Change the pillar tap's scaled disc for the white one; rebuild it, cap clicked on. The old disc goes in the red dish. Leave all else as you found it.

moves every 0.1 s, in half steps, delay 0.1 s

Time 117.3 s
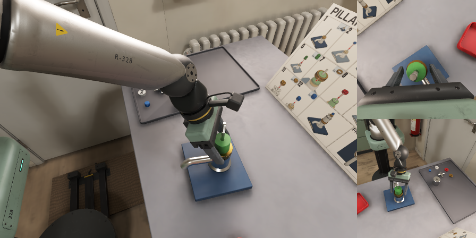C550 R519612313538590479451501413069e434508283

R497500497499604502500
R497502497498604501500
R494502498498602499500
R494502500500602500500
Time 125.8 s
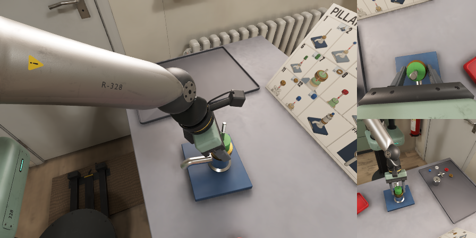C550 R519611314542590513530500404054e433510260

R499502502500462500500
hold
hold
R500502500499500502515
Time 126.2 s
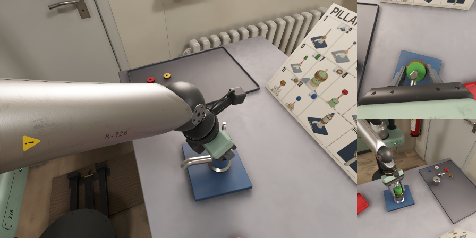C550 R519611315538590523551500414054e434514253

hold
hold
hold
R500500500500502500500
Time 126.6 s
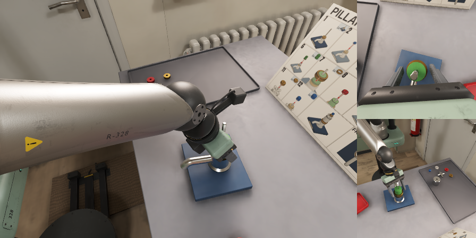C550 R519611315537590523551500414069e434514253

R500502500500516500500
R501500498500536500500
R501500498500562500500
R501500496500584500500e489462607
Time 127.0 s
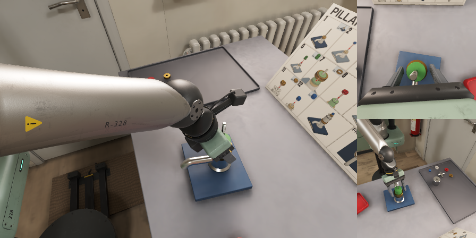C550 R519611314541590515534500406069e433508264

R501498496498596499500
R502498494498602499500
R499498496498602499500
R497500495498602499500
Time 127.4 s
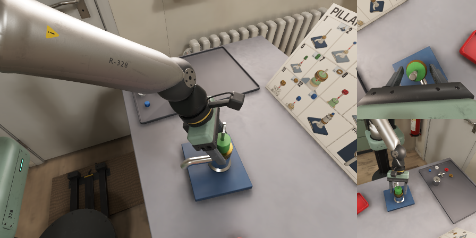C550 R519611314541590484462501407069e433507285

R497500495498604499500
R497500497499602502500e535556550
R496502499499602502500
R496502499500602500500
